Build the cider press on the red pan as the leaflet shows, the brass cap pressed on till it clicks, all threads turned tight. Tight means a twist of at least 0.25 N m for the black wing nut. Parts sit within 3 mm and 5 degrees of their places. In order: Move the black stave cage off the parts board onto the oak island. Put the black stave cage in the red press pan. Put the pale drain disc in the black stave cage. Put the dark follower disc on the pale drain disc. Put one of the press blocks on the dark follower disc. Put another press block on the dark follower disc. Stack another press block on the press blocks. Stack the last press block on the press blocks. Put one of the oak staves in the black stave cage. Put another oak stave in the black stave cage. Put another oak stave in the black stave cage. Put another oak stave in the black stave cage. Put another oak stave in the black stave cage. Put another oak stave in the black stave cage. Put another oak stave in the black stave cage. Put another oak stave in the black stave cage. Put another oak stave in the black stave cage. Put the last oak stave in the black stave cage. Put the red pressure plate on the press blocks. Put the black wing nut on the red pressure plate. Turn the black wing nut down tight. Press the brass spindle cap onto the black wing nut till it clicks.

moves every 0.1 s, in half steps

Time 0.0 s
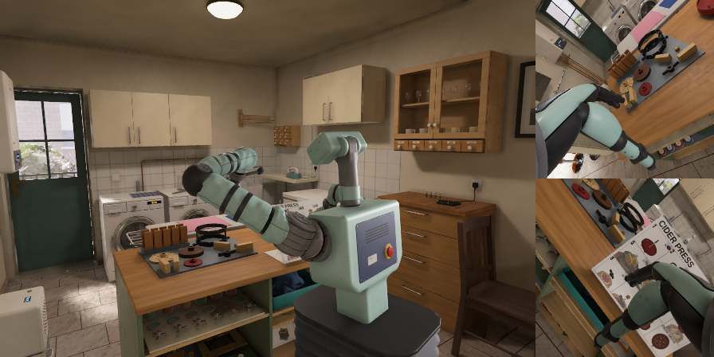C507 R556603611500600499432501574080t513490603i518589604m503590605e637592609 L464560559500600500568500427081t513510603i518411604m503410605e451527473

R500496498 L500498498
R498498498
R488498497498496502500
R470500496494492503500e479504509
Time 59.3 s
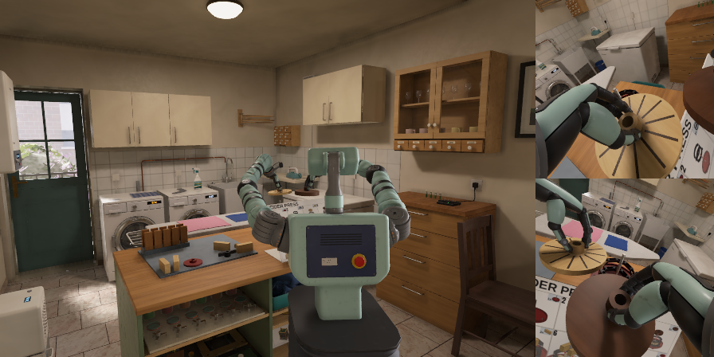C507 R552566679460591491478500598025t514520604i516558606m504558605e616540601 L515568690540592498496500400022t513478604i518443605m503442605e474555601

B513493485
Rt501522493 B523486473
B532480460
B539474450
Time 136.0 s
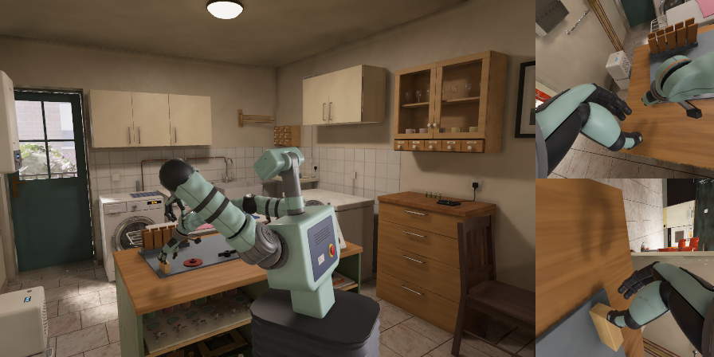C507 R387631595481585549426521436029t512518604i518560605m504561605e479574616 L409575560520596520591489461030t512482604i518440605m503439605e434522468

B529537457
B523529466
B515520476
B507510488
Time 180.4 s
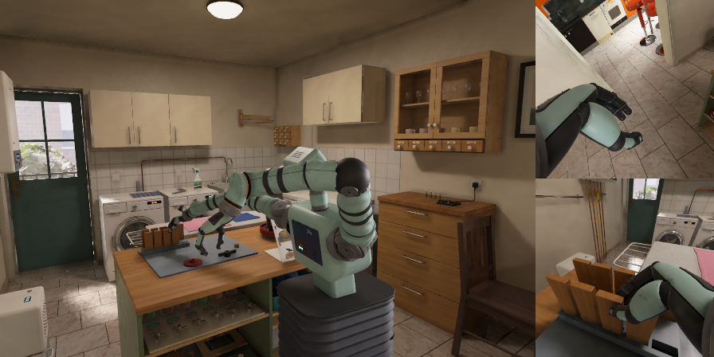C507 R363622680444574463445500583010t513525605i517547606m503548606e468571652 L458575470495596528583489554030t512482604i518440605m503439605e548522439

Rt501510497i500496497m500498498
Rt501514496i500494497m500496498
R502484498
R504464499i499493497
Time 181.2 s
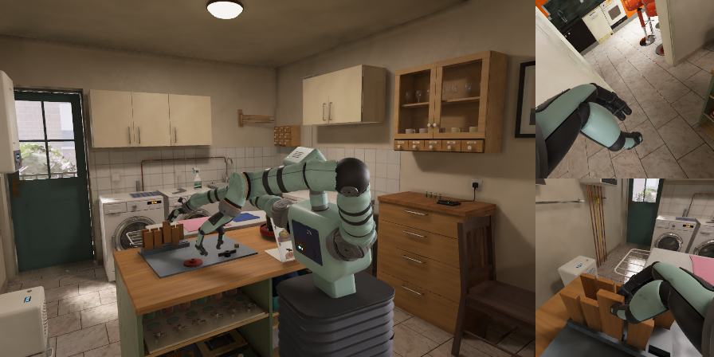C507 R365610678444574463445500584007t513528604i517548605m503548605e471565654 L458575470495596528583489554030t512482604i518440605m503439605e548522439

R537448442500496500500
R535448430500490500500
R528452419500484500500
R520456408498474500500
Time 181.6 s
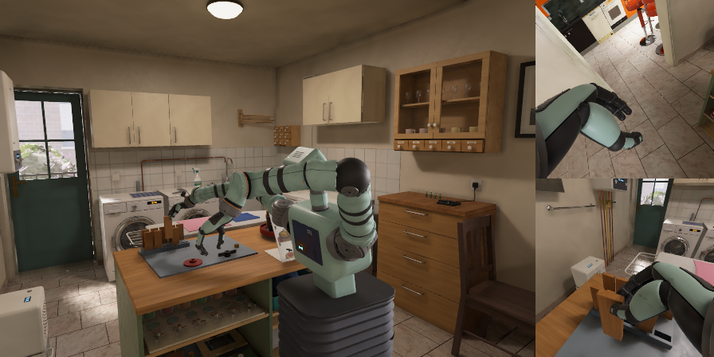C507 R371599662447574459438499579007t513528604i517548605m503548605e482559659 L458575470495596528583489554030t512482604i518440605m503439605e548522439

R514458403498468500500
R512456403500468500500
R512456403500468500500
R514456403498466500500
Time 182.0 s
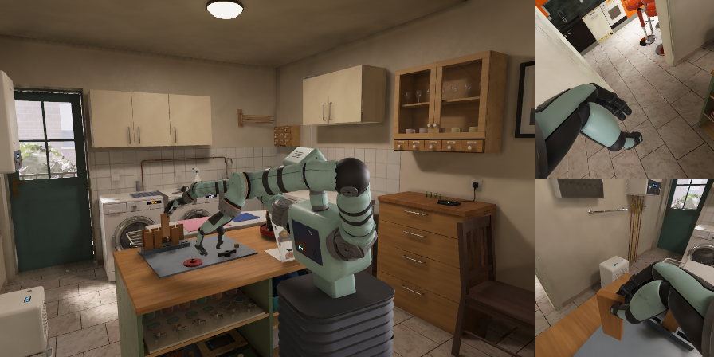C507 R373591641458574448422499562007t513528604i517548605m503548605e485558660 L458575470495596528583489554030t512482604i518440605m503439605e548522439

R514456401498466498500
R514456401498468498500
R512456403500468500500
R512456403500468500500
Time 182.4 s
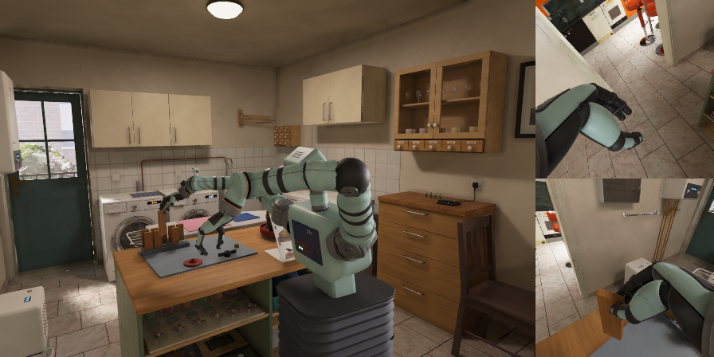C507 R376582619472575440409500541007t513528604i517548605m503548605e482557658 L458575470495596528583489554030t512482604i518440605m503439605e548522440

R512456403498468500500
R512456405498468500500
R514456405500468500500e465486471
R514456405500468502500
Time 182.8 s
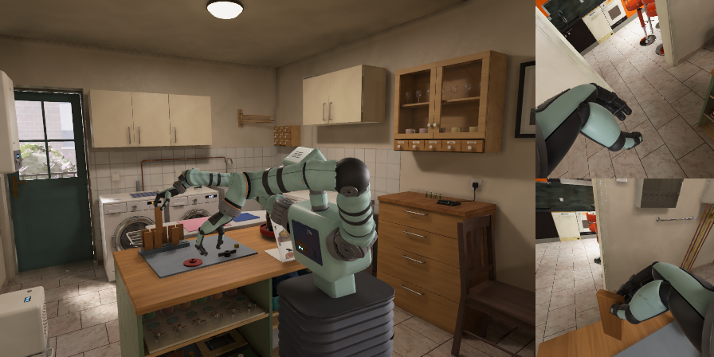C507 R379573598488575435402500518007t513528604i517548605m503548605e475555653 L458575470495596528583489554030t512482604i518440605m503439605e548522440

R512454405500470502500
R512458405498470500500
R512456403498468500500
R512458403500470500500
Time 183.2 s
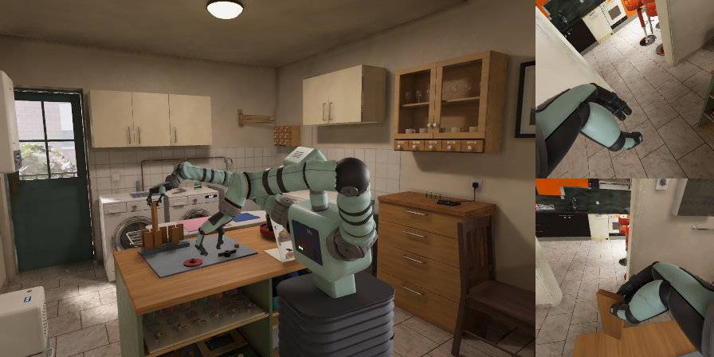C507 R381564576504574433400500494007t513528604i517548605m503548605e466552645 L458575470495596528583489554030t512482604i518440605m503439605e548522440

R512458403500470500500
R514456405500470500500
R514456405500470500500e461482429
R514456403498470502500e460482420
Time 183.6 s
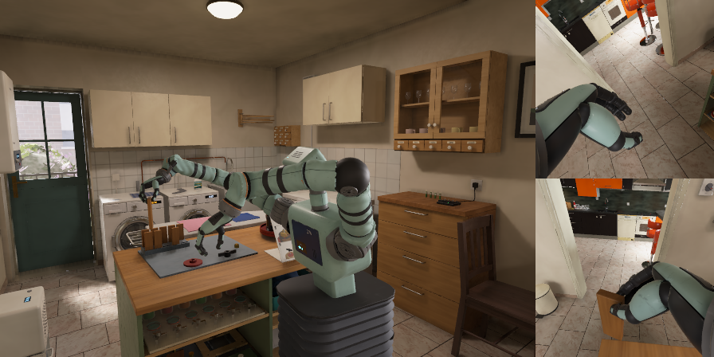C507 R384555555520575436404501471007t513528604i517548605m503548605e457549631 L458575470495596528583489554030t512482604i518440605m503439605e548522440

R512456403498470502500e459492410
R512458405500470500500e460502398
R510464417500474500500e466506399
R510472435500480500500e477508410
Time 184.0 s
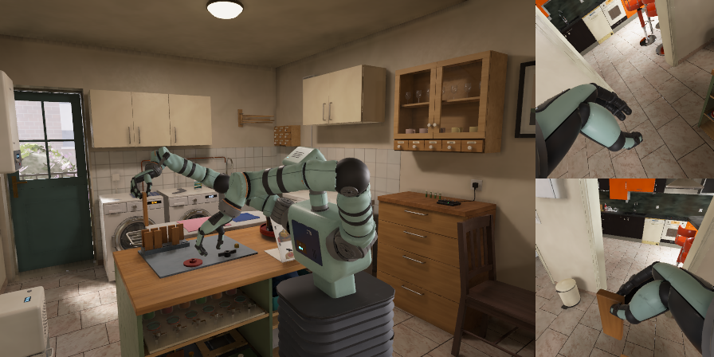C507 R386547536533575442413501451007t513528604i517548605m503548605e449548610 L458575470495596528583489554030t512482604i518440605m503439605e548522440

R509482459498488500500
R506490485
R504494500500500502500
hold
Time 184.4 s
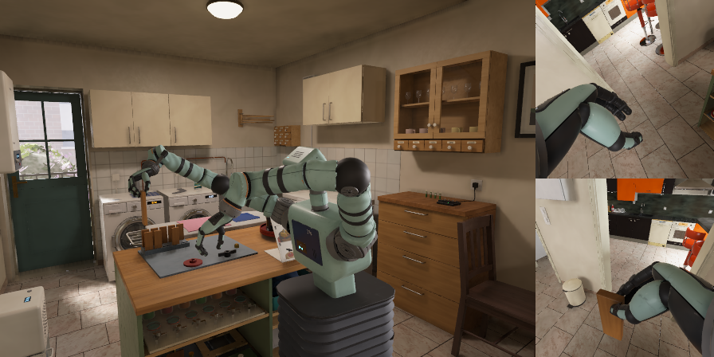C507 R387546532535574443415500448007t513528604i517548605m503548605e448548603 L458575470495596528583489554030t512482604i518440605m503439605e548522440

hold
hold
hold
R504500500
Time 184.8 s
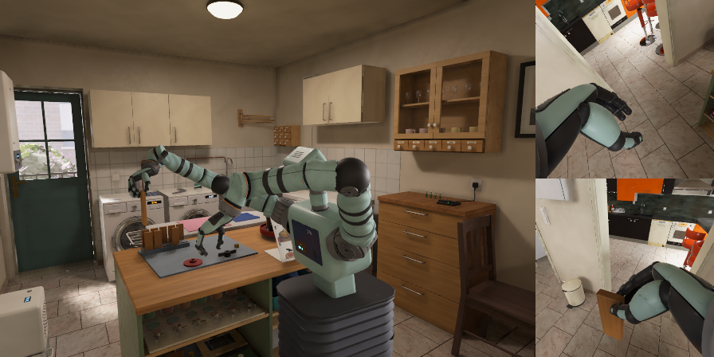C507 R386546532535574443415500448007t513528604i517548605m503548605e448548603 L458575470495596528583489554030t512482604i518440605m503439605e548522440

hold
hold
hold
hold
hold
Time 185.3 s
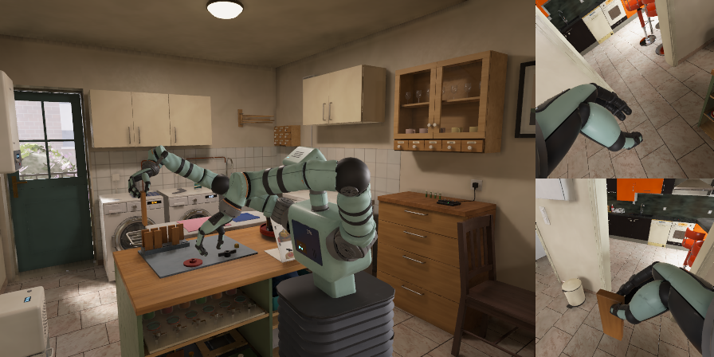C507 R387546532535574443415500448007t513528604i517548605m503548605e448549603 L458575470495596528583489554030t512482604i518440605m503439605e548522440

B497500499
B491499498
B485497497
B478496496
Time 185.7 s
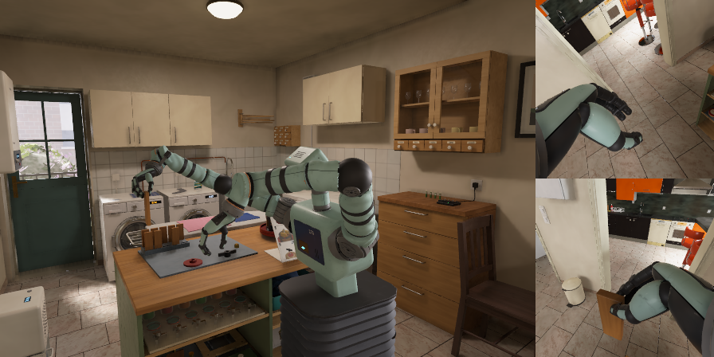C507 R390547536534574443414500449007t513528604i517548605m503548605e451549606 L461575473495596528584488554030t512482604i518440605m503439605e551522442

B472496495
B466496494
B461495493
B456494491
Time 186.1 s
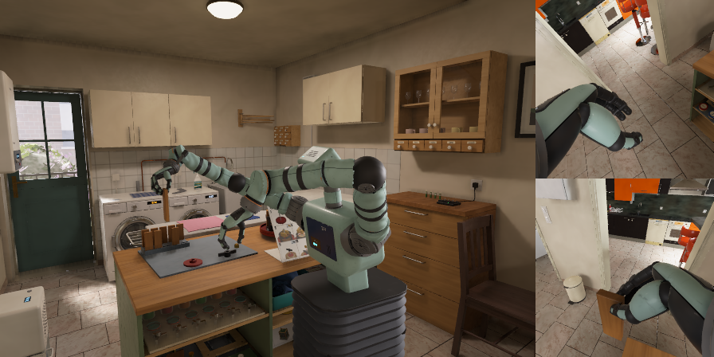C507 R404546548533574442413500450007t513528604i517548605m503548605e465549616 L473575484496596528585489552030t512482604i518440605m503439605e561522450

B451493490
B446492490
B442492489
B438492488
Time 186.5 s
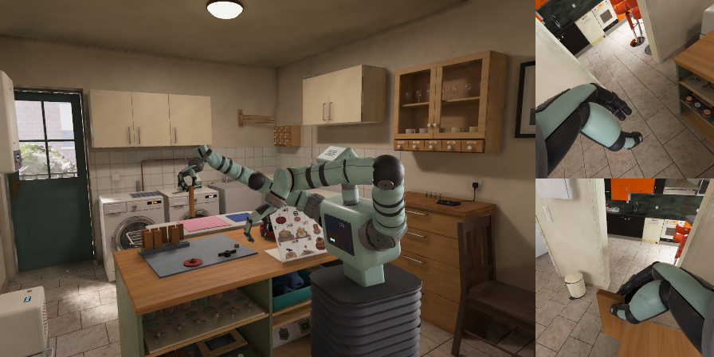C507 R425546567531574441412500453007t513528604i517548605m503548605e487549632 L492575500497596528586489549030t512482604i518440605m503439605e578522462

B435491488
B433490487
B432491487
B430491487
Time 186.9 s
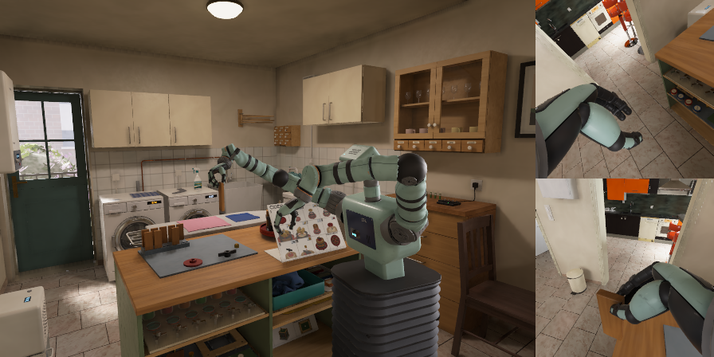C507 R451546588529574440410500457007t513528604i517548605m503548605e516549650 L516575519498596528588489546030t512482604i518440605m503439605e600522477

B429490486
B429490486
B430491487
B431491487
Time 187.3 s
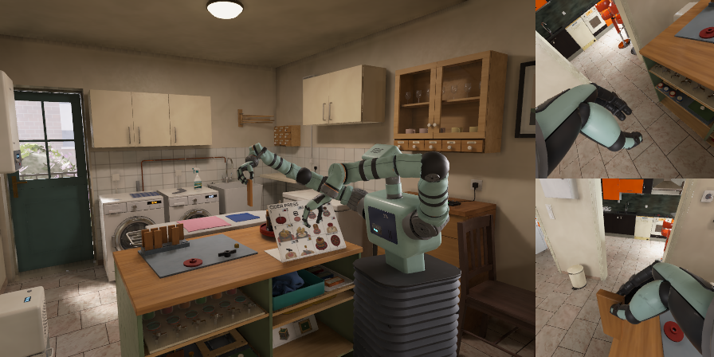C507 R480546610526574438408500461007t513528604i517548605m503548605e547549668 L542575537499596528590489542030t512482604i518440605m503439605e624522492

B433491487
B435491487
B438491488
B441492489
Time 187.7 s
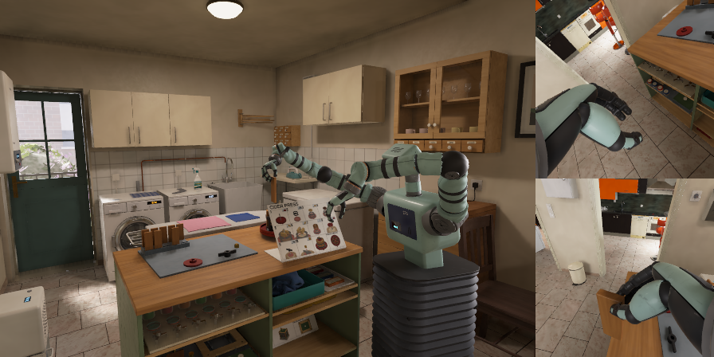C507 R507546628524574437407500464007t513528604i517548605m503548605e576549684 L566575553500596528592489539030t512482604i518440605m503439605e646522506

B444492489
B448493490
B454494491
B459494492
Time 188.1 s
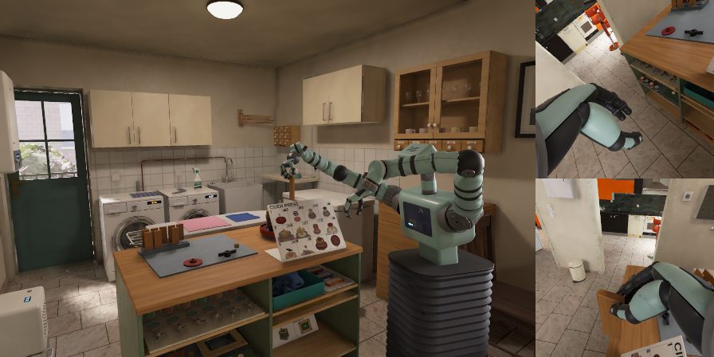C507 R529546641522574437406500467007t513528604i517548605m503548605e600549696 L585575565501596528593489536030t512482604i518440605m503439605e665522515

Rt500512496i500493498 B464495493
B470496494
B476496496
B482497497
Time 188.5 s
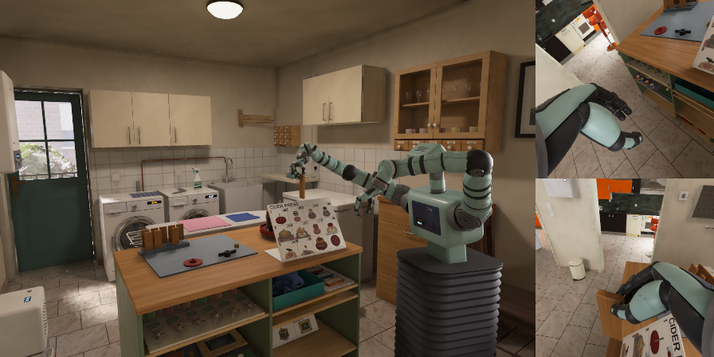C507 R541546648521574436405500469007t513528604i518548606m503548605e615549702 L596575571501596528593489534030t512482604i518440605m503439605e676522521

B489499498
B495499499
B499495497
B501485493
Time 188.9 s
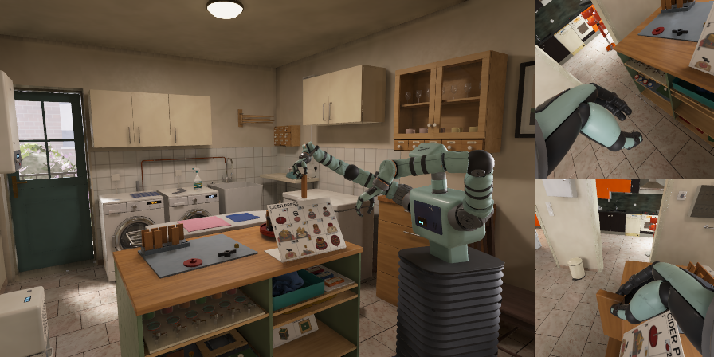C507 R542546650520575437405500470007t513528604i518548606m503548605e618549705 L597575573502596529594489533030t512482604i518440605m503439605e678522523

B501473487
B500462481
B499452476
B499445473
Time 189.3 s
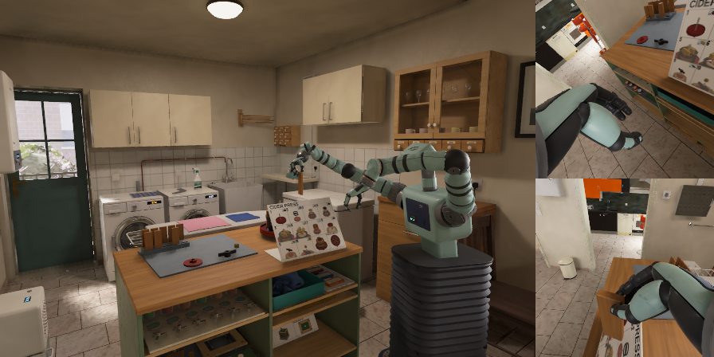C507 R541546681516574435403500476007t513528604i518548606m503548605e620549727 L591575600503596528596489527030t512482604i518440605m503439605e669522541

B499440471
B499438469
B499438469
B499440470
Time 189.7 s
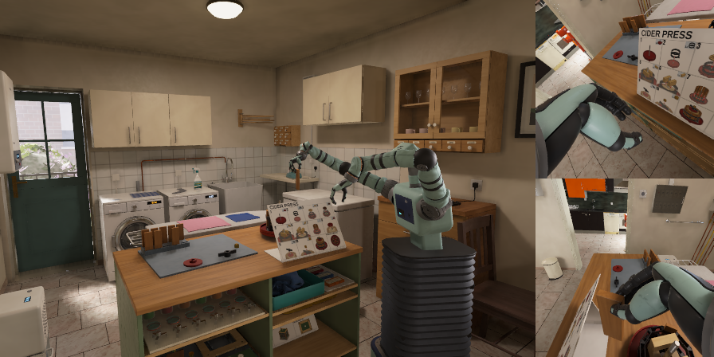C507 R542546724510574434401500485007t513528604i518548606m503548605e625549761 L584575638506596528598489518030t512482604i518440605m503439605e657522572

B499446473
B500453477
B500463482
B500474487
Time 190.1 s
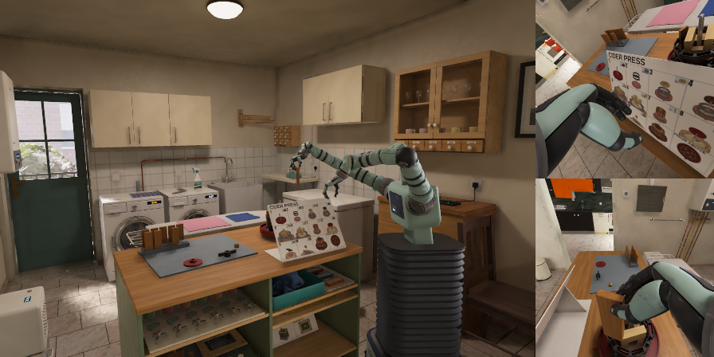C507 R546547755506574433400500491007t513528604i518548606m503548605e631548788 L582575667508596527599489512030t512482604i518440605m503439605e650522596

B500486493
hold
hold
hold
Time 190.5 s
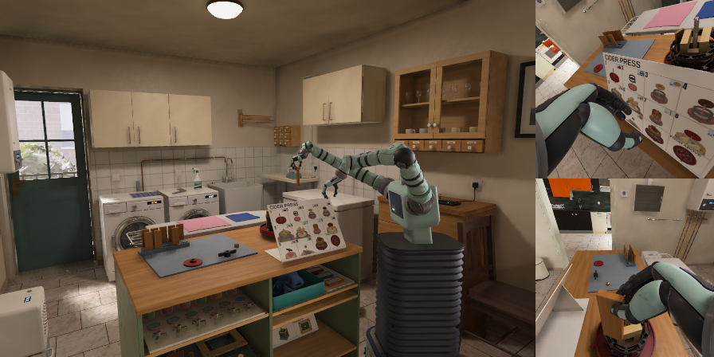C507 R546546756505575434400500492007t513528604i518548606m503548605e632548792 L582575668508596527599489511030t512482604i518440605m503439605e649522601

hold
hold
hold
Rt502512496i499492497m501496499
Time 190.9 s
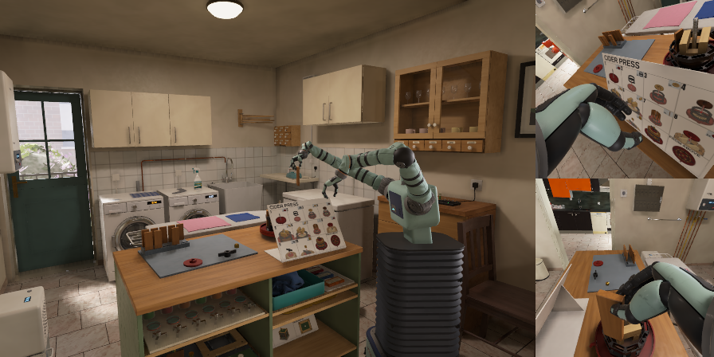C507 R546546757505574433400500492007t513528604i518548606m503548605e633549792 L582575669508596527599489511030t512482604i518440605m503439605e649522601

hold
hold
hold
R498524498
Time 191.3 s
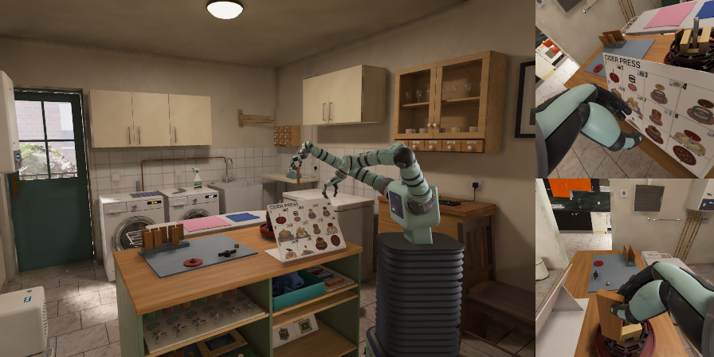C507 R546547756505574433400500492007t513528604i517548606m504548606e633549792 L582575668508596527599489511030t512482604i518440605m503439605e649522601

R490554499e492542513
R484574498498500502500
R480588496
R480592496498502502500
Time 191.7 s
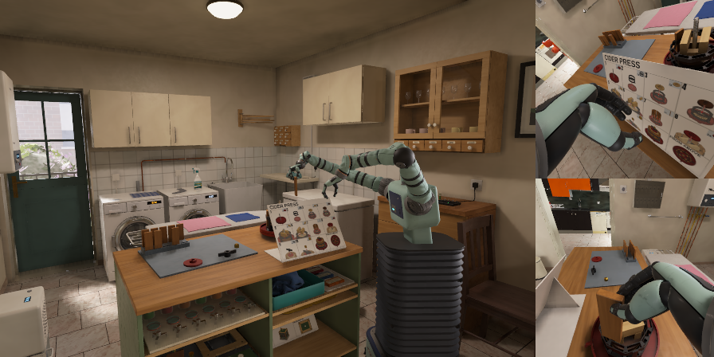C507 R542565756505574433400499492007t513528604i517548606m504548606e631559797 L581575669508596527599489511030t512482604i518440605m503439605e649522601

R481594494
R485592494
R486588496498500502500
R492572497
